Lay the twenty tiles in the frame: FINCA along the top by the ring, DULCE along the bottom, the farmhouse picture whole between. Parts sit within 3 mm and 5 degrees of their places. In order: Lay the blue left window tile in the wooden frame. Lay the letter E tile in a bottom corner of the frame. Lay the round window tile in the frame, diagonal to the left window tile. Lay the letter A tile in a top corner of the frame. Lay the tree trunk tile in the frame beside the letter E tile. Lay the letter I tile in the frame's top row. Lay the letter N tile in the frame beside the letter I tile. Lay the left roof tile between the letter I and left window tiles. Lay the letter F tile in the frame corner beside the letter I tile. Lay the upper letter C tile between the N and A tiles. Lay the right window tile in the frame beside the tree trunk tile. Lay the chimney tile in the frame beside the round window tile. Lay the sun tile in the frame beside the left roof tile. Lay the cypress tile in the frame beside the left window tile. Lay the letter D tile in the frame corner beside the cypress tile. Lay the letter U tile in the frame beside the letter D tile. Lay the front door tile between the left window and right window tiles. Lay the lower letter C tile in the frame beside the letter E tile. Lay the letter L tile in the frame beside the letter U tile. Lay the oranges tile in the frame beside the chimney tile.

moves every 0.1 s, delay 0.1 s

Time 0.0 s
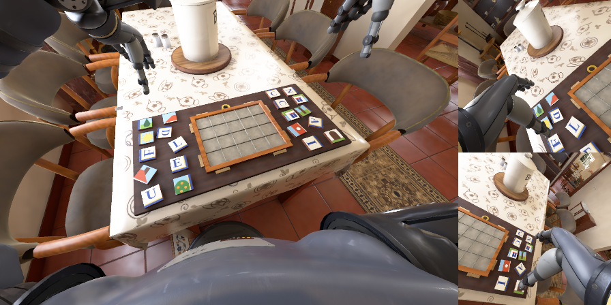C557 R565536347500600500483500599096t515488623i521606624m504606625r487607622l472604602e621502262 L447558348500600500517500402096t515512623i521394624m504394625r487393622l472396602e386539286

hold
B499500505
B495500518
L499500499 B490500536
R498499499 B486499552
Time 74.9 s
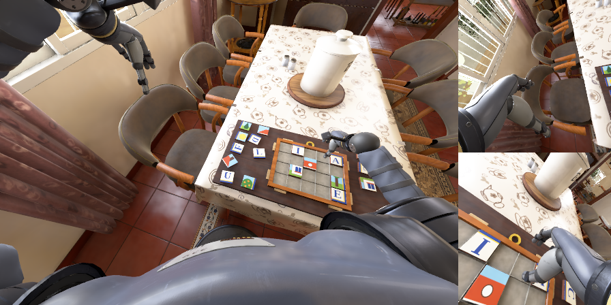C557 R615644348501600504533496594070t515504624i524589625m506589625r490541565l478539558e621598243 L447558348500600500517500402096t515512623i521394624m504394625r487393622l472396602e385539286

R554500491499501500500
R554501491499501500500
R555504491
R555505491499500500500r500499500
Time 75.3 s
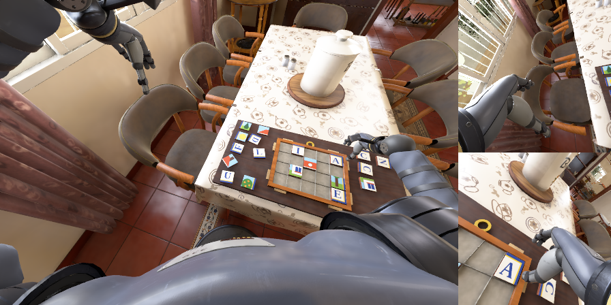C557 R638644344501600503534497594070t515504624i524589625m506589625r490541566l478539559e625591239 L447558348500600500517500402096t515512623i521394624m504394625r487393622l472396602e385539286

R554507491e508486506
R554508491499501500500
R554509491
R550509492
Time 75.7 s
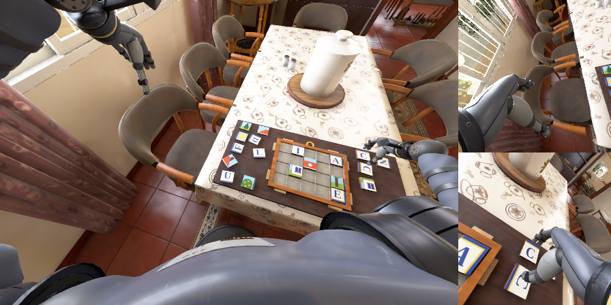C557 R658646340500600502534498594070t515504624i524589625m506589625r490540566l478539559e628586242 L447558348500600500517500402096t515512623i521394624m504394625r487393622l472396602e385539286

R544510493499500499500
R532508494
R520506496
R510504498
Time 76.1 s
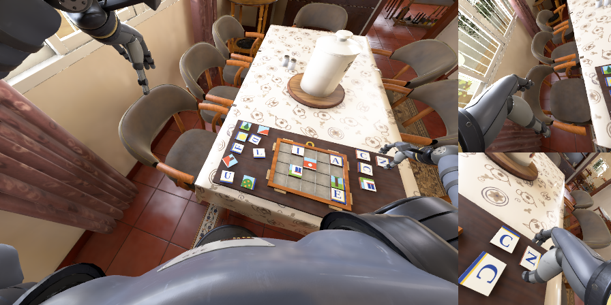C557 R680651337500600501535500594070t515504624i524589625m506589625r490540566l478539559e629586250 L447558348500600500517500402096t515512623i521394624m504394625r487393622l472396602e385539286

R503502499499501500500
R500501500
R500500500500500500500
R500500500
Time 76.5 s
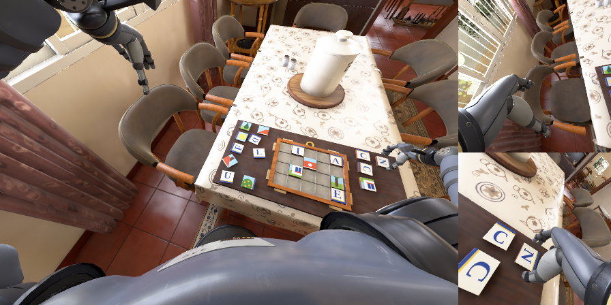C557 R682652336500600500536500593070t515504624i524589625m506589625r490540566l478539559e629586252 L447558348500600500517500402096t515512623i521394624m504394625r487393622l472396602e385539286

hold
Rt500504500i500495500m500496500
R500504500t500505500m500495500
R500508500i500494500m500495500
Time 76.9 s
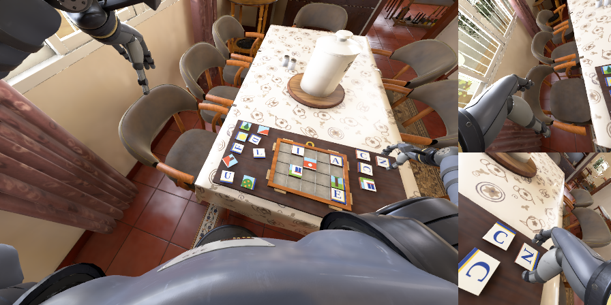C557 R682652336500600500535500594066t515506624i524586625m506588625r490540566l478539559e629586252 L447558348500600500517500402096t515512623i521394624m504394625r487393622l472396602e385539286

R500509500t500505500i500495500m500495500
R500507501t500504500i500495500m500495500
R500504500t500504500i500495500m500495500
Rt500504500i500495500m500495500
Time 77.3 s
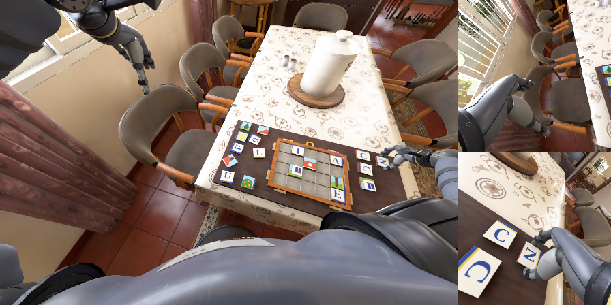C557 R683656336500600500536500593055t515511624i524580625m506581625r490540566l478539559e628588253 L447558348500600500517500402096t515512623i521394624m504394625r487393622l472396602e385539286

Rt500499500i499500500m500495500
Rt500501500i500499500m500499500
Rt501506500i500498500m500498499r500500499
Rt501512499i500495500m500497499r500500497l501500497
Rt501511499
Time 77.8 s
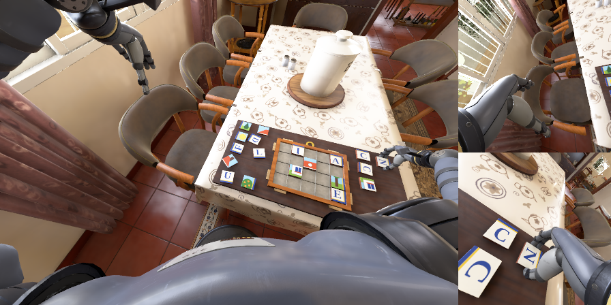C557 R683656336500600500535500593052t515511624i524579625m506579625r490540565l478539559e627588254 L447558348500600500517500402096t515512623i521394624m504394625r487393622l472396602e385539286

Ri499494499m500495499r500500497
Rt500510499r500500497l501501498
Rl501501498
Rr500500497l500500498
Rr500500497l500500498
R499499500
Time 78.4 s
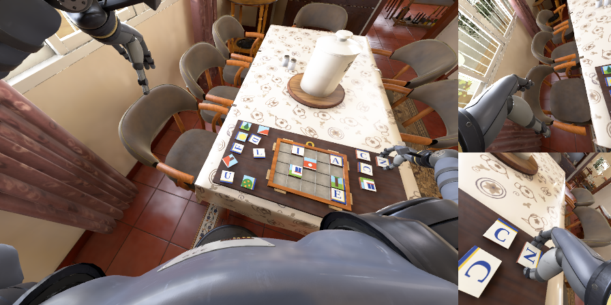C557 R683656336500600500535500594051t515513624i524578625m506579625r490540561l479540555e627588254 L447558348500600500517500402096t515512623i521394624m504394625r487393622l472396602e385539286

R500494500r500501498l500501498
R499489500
R494488500500496500500
R487490501501490500500r499501499l500501499
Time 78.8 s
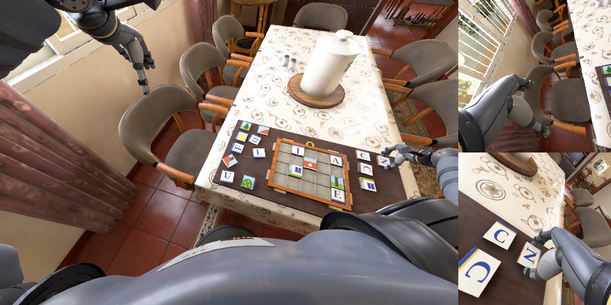C557 R682654336500600500535500593051t515513624i524578625m506579625r491540558l479541552e628587252 L447558348500600500517500402096t515512623i521394624m504394625r487393622l472396602e385539286

R478491503501485500500
R471491504501482500500
R466492504501481500500r500501499l500500499
R463493504502481500500
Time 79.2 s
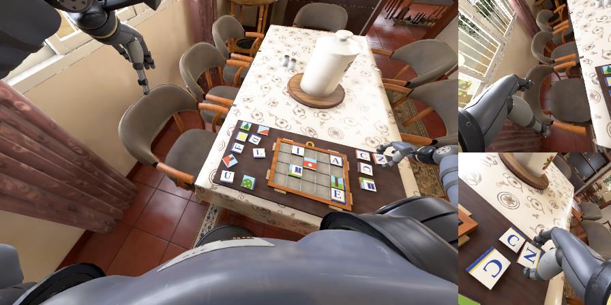C557 R674649338500600501516499599051t515513624i524578625m506579625r490541557l478542552e628587249 L447558348500600500517500402096t515512623i521394624m504394625r487393622l472396602e385539286

R462493505502480500500e500501492
R462493504501480500500
R463494505501480501500
R463495505501481501500
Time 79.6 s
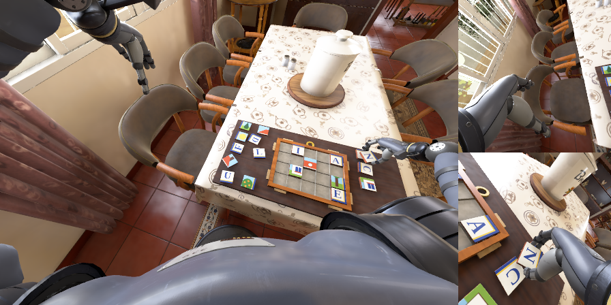C557 R658646340500600503487497599051t515513624i524578625m506579625r490542556l478542551e628587245 L447558348500600500517500402096t515512623i521394624m504394625r487393622l472396602e386539286

R463496505501481501500
R462498504501480501500
R462499505501480501500
R463499505502481501500
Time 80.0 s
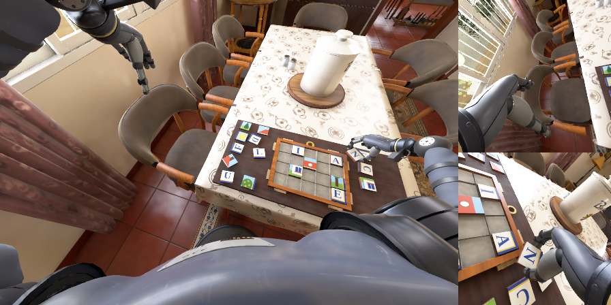C557 R642645342498600504459495591051t515513624i524578625m506579625r490542556l478542551e627589246 L447558348500600500517500402096t515512623i521394624m504394625r487393622l472396602e386539286

R463500505501481501500
R463501505501481502500
R463501505501480502500e499500514
R463502505501480502500
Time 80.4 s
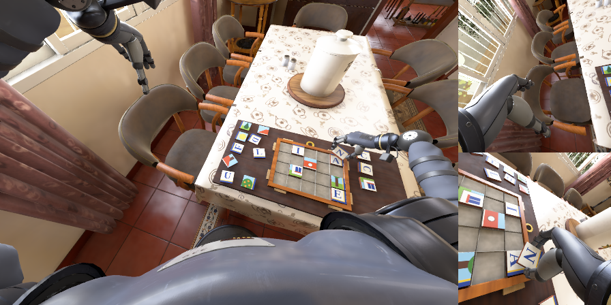C557 R626645344496600505435493576051t515513624i524578625m506579625r490542556l478542551e626591250 L447558348500600500517500402096t515512623i521394624m504394625r487393622l472396602e386539286

R463503505501481501500
R463504505501481501500
R466504505501481501500
R471505504501481502500
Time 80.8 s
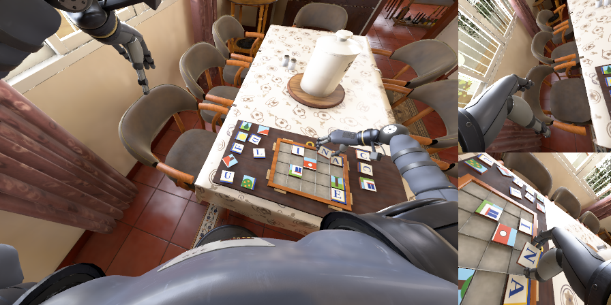C557 R610647346493600505416491554051t515513624i524578625m506579625r490542556l478542551e625592257 L447558348500600500517500402096t515512623i521394624m504394625r487393622l472396602e385539286

R478504503500485502500
R486503502500490501500
R493503501500495500500
R498503499
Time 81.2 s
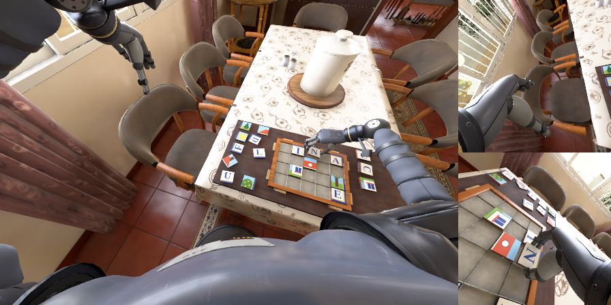C557 R600648348490599504406489534051t515513624i524578625m506579625r490542556l478542551e622594264 L447558348500600500517500402096t515512623i521394624m504394625r487393622l472396602e386539286

R500502500
hold
R500500500
hold
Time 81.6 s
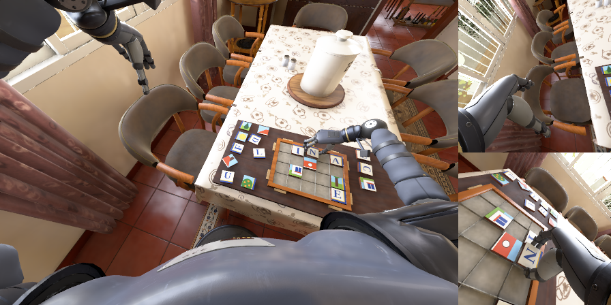C557 R599650348490599503406489532051t515513624i524578625m506579625r490542556l478542551e621595265 L447558348500600500517500402096t515512623i521394624m504394625r487393622l472396602e385539286

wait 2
R499502500
R498505500
R499505500
R500504500
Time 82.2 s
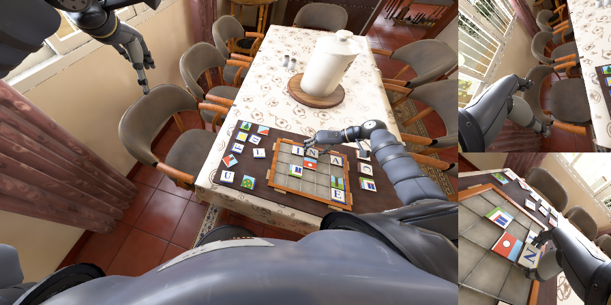C557 R599651348490599503406489532051t515513624i524578625m506579625r490542556l478542551e621595264 L447558348500600500517500402096t515512623i521394624m504394625r487393622l472396602e385539286

hold
hold
hold
R500501500t500505500i500497500m500497500r500501500
Rt500499500i500499500m500499500r500500499
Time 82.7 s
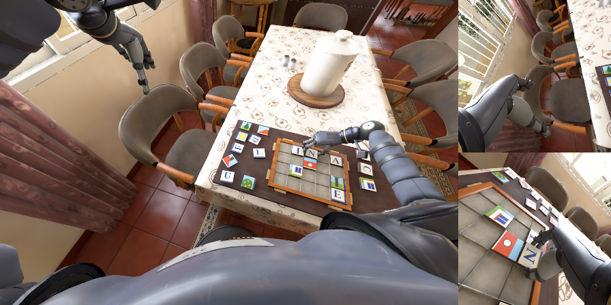C557 R599652348490599503406489533051t515513624i524578625m506579625r490542556l478542551e621596265 L447558348500600500517500402096t515512623i521394624m504394625r487393622l472396602e385539286

Rt500498500i500502500m500502500r500499500
Rt500498500i500503500m500503500r500499500
R500499499t500497500i500505500m500505500
R500496499t500493500i500509500m500509500r500499502l500499501
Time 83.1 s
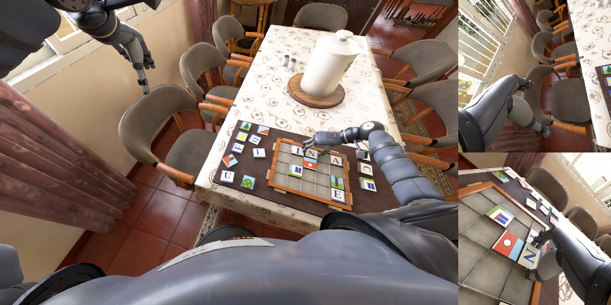C557 R599652348490599504406489532055t515510624i524580625m506580625r490541556l478542551e620596265 L447558348500600500517500402096t515512623i521394624m504394625r487393622l472396602e385539286

R500491500t500494500i500508500m500508500r500499503l501498505
R498488501r500499507l500499504
R492487506t501499500l501498504
R484488512500500499500l501499504
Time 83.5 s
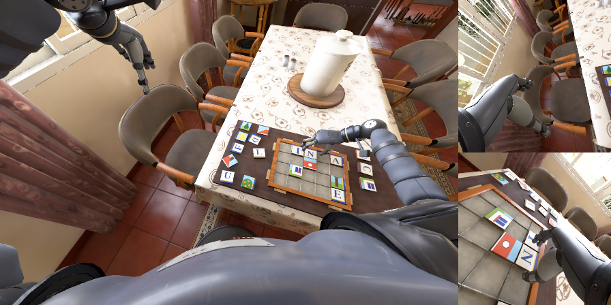C557 R599649348490599503406489532070t514504624i524588625m506589625r490540560l478540554e621595264 L447558348500600500517500402096t515512623i521394624m504394625r487393622l472396602e385539286

R473489519499500498500r500500502l501499504
R465491525499500498500r500500502
R459494530499500498500r500500502
R456497532500500498500r500500502l500500501
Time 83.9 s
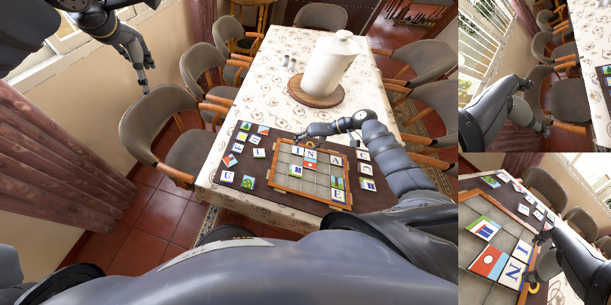C557 R589644355492600502406492532070t515504624i524589625m506589625r490540564l479539559e619596272 L447558348500600500517500402096t515512623i521394624m504394625r487393622l472396602e385539286

R454500533500500498500
R454503533500500498500
R454506533500500498500
R455509532500500498500
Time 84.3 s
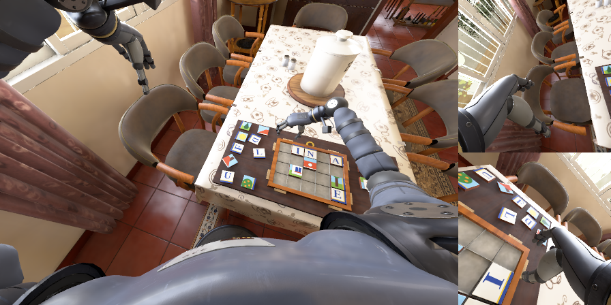C557 R570644369495600501406495532070t515504624i524589625m506589625r490540566l479539559e607600287 L447558348500600500517500402096t515512623i521394624m504394625r487393622l472396602e386539286

R458511530499500498500
R463513526500499497500
R473511519
R483508512500500499500
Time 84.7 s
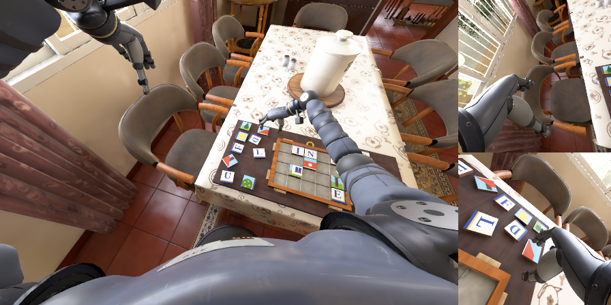C557 R552649382499600500405499532070t515504624i524589625m506589625r490540566l479539559e592601301 L447558348500600500517500402096t515512623i521394624m504394625r487393622l472396602e386539286

R493505506
hold
R501501500
hold
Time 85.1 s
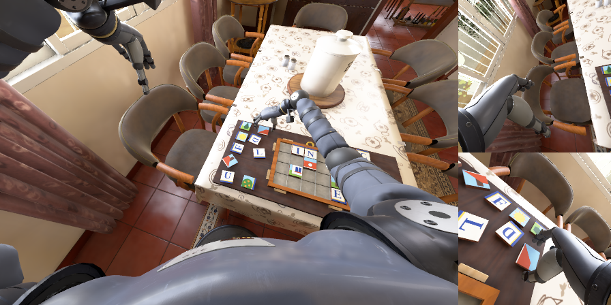C557 R547652386500600500405500532070t515504624i524589625m506589625r490540566l479539559e586600305 L447558348500600500517500402096t515512623i521394624m504394625r487393622l472396602e386539286

hold
hold
R500504500t500505500i500495500m500495500
R500508500
R500509500t500505500i500495500m500495500
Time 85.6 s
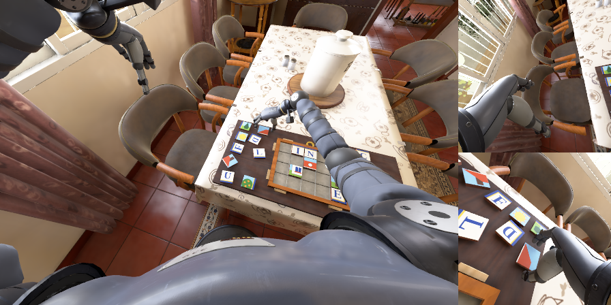C557 R548653386500600500405500532066t515506624i524587625m506587625r490540566l479539559e586600305 L447558348500600500517500402096t515512623i521394624m504394625r487393622l472396602e386539286

R499507500t500504500i500495500m500495500
R499504500t500504500i500495500m500495500
Rt499504500i500495500m500495500
Rt499504500i500495500m500495500
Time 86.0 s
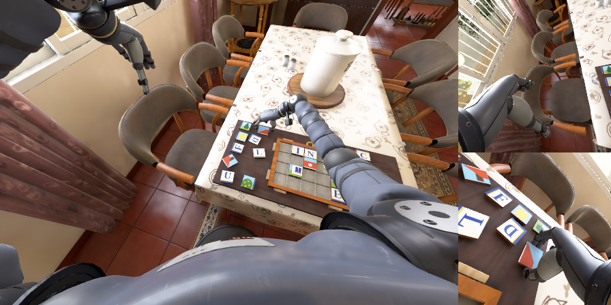C557 R547656386500600500405500532055t516511624i524581625m506581625r490540566l479539559e585601305 L447558348500600500517500402096t515512623i521394624m504394625r487393622l472396602e386539286

Rt500499500i500495500m500495500
Rt500503500i500499500m500499500
Rt501508500i500499500m500498499r500501498l500501498
Rt501512499i500498500m500498499r500500497l501500497
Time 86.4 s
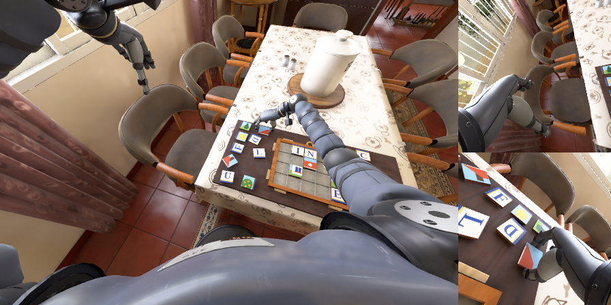C557 R547656386500600500405500532053t515510624i524578625m506578626r490540566l479539559e585601305 L447558348500600500517500402096t515512623i521394624m504394625r487393622l472396602e386539286

Rm500497499
R500500500i499495499m500494499r500500497l501500497
Ri499494499r500500497
Rl500500498
Rt500510499r500500497l500500498
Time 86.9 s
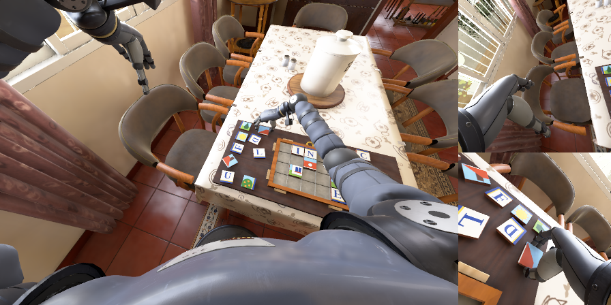C557 R547656386500600500405500532051t515513624i523578625m507578625r490540561l479539555e585601305 L447558348500600500517500402096t515512623i521394624m504394625r487393622l472396602e386539286

R500499500
R500494500r500501497l500501498
R501488499
R505485493500500499500
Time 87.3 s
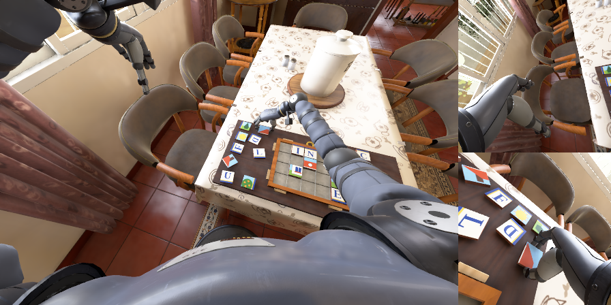C557 R548654386500600500405500532051t515512624i523578625m507578625r491540558l479540553e585601305 L447558348500600500517500402096t515512623i521394624m504394625r487393622l472396602e386539286

R509486485r499501498l500501499
R517487476499500498500
R522487469499500498500
R526489463499500498500r500502499l500501499
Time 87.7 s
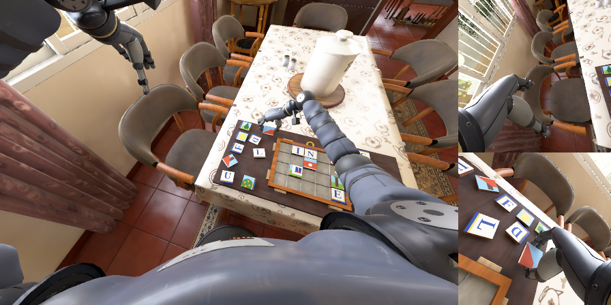C557 R553648378502600499405502532051t515512624i523578625m507578625r490541557l478541552e593601299 L447558348500600500517500402096t515512623i521394624m504394625r487393622l472396602e386539286

R527492459499500498500
R528494459499500498500
R528497459499500498500
R528500459499501498500e534485464
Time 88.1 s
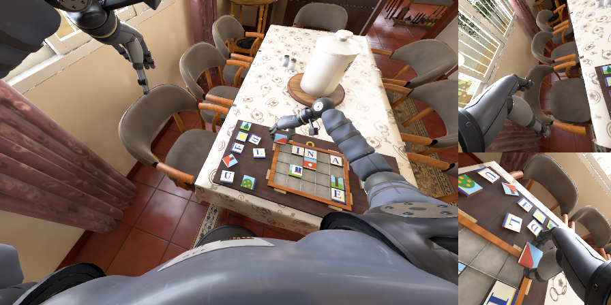C557 R563645363505600499405505532051t515512624i523578625m507578625r490543556l478542551e608600285 L447558348500600500517500402096t515512623i521394624m504394625r487393622l472396602e385539286

R528503460498500498500
R526505463498500498500
R523507467499500498500
R517508476499500498500
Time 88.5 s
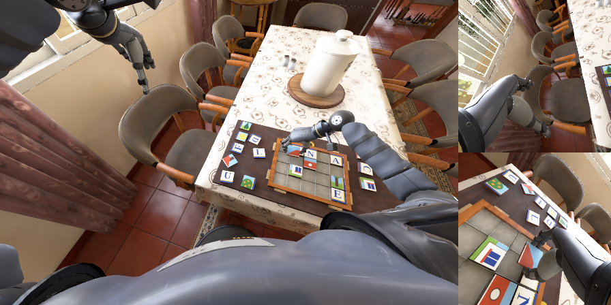C557 R576646345508600497406509532051t515512624i523578625m507578625r490543556l478542551e621594269 L447558348500600500517500402096t515512623i521394624m504394625r487393622l472396602e385539286

R511506485499500498500
R505505493
R501504498
hold
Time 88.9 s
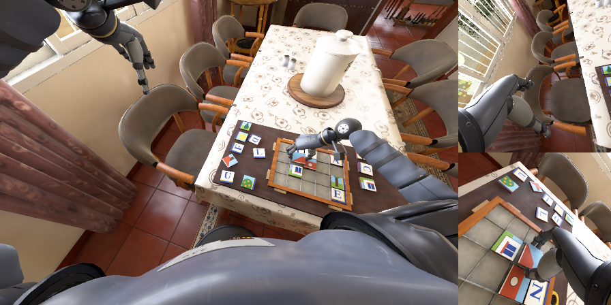C557 R580649339510599497406511532051t515512624i523578625m507578625r490543556l478542551e625590262 L447558348500600500517500402096t515512623i521394624m504394625r487393622l472396602e386539286

hold
R500500500
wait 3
R499502500
R498505500
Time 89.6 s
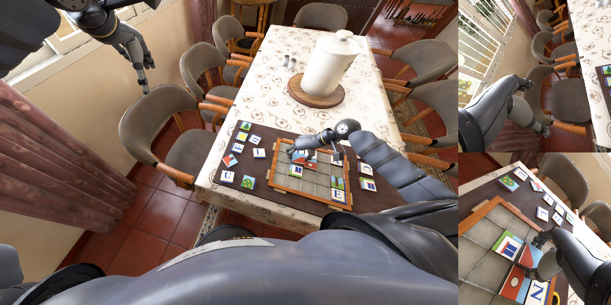C557 R580649339510599496406511532051t515512624i523578625m507578625r490543556l478542551e625590262 L447558348500600500517500402096t515512623i521394624m504394625r487393622l472396602e386539286

R499506499
R500504500
R500502500
hold
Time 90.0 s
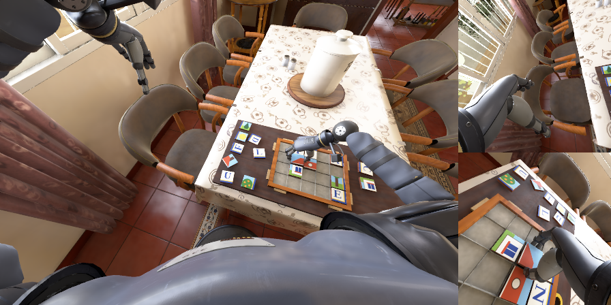C557 R579652339510599496406511532051t515512624i523578625m507578625r490543556l478542551e624591262 L447558348500600500517500402096t515512623i521394624m504394625r487393622l472396602e386539286

hold
R500501499t500505500i500498500m500497500
Rt499500500i500499500m500499500
R500501500t500498500i500502500m500501500
Rt500497500i500503500m500503500
R500498500t500497500i500504500m500504500
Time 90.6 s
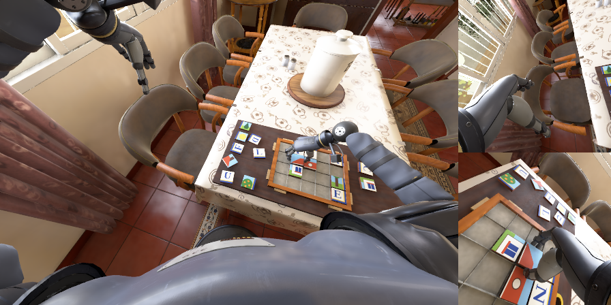C557 R579652339510599496406511532053t515511624i524579625m507579626r490543556l478542551e624591262 L447558348500600500517500402096t515512623i521394624m504394625r487393622l472396602e386539286

R500496500t500493500i500508500m500509500r500499502l500499501
R500492499t500495500i500508500m500508500r500497503l501497503
R498488500r500499505l500499504
R492487502r500499503l500499503
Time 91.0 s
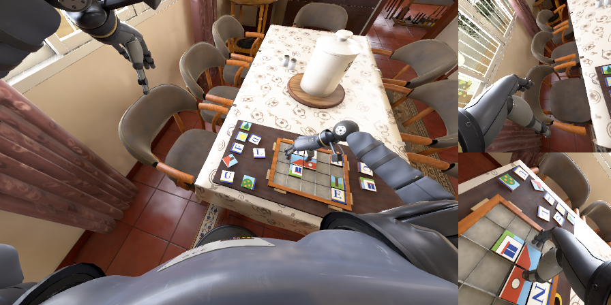C557 R579651339510599496406511532067t515505624i524587625m507587626r490542557l478541552e625591262 L447558348500600500517500402096t515512623i521394624m504394625r487393622l472396602e386539286

R483488505500501501500r500501505l500501504
R471490508501501502500r500499505l501499504
R461492510501501502500r500499505l501499504
R454493512501501502500
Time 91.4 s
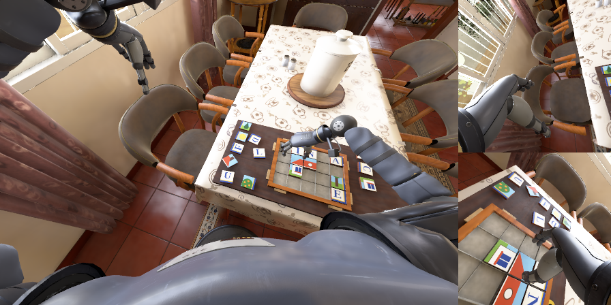C557 R572646341509600497406510533070t515504624i524589625m507589626r490541563l478540557e623592265 L447558348500600500517500402096t515512623i521394624m504394625r487393622l472396602e385539286

R451495513501501502500
R450498513501500502500
R450500512501501502500
R450502513501501502500
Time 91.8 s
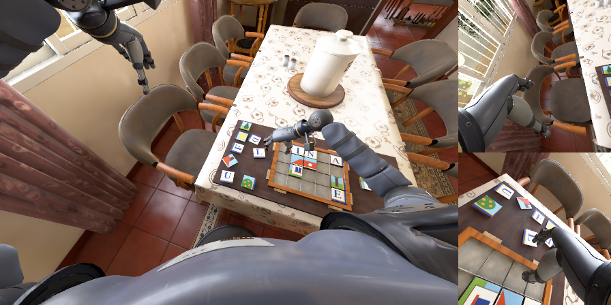C557 R552644346506600498406507534070t515504624i524589625m507589626r490540566l479539559e614600275 L447558348500600500517500402096t515512623i521394624m504394625r487393622l472396602e386539286

R450505513501501503500
R450508513
R451509512501501502500
R454510511501501502500
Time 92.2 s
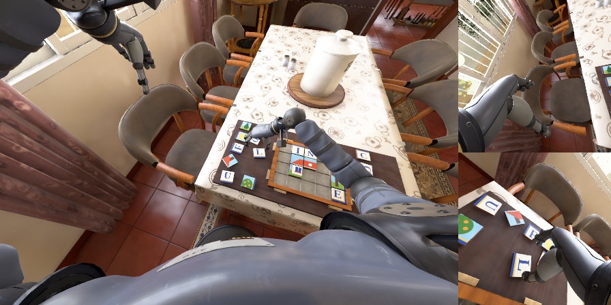C557 R530646352503600498407504535070t515504624i524589625m507589626r490540566l479539559e599608285 L447558348500600500517500402096t515512623i521394624m504394625r487393622l472396602e386539286

R460512510501501503500
R471510508
R482508504
R491504502
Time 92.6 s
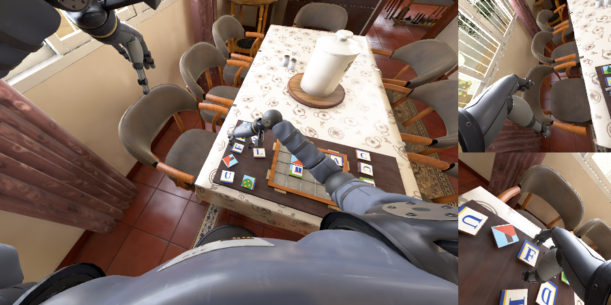C557 R514650356501600499407501536070t515504624i524589625m507589626r490540566l479539559e587612290 L447558348500600500517500402096t515512623i521394624m504394625r487393622l472396602e386539286

R497502500
R500501500
hold
hold
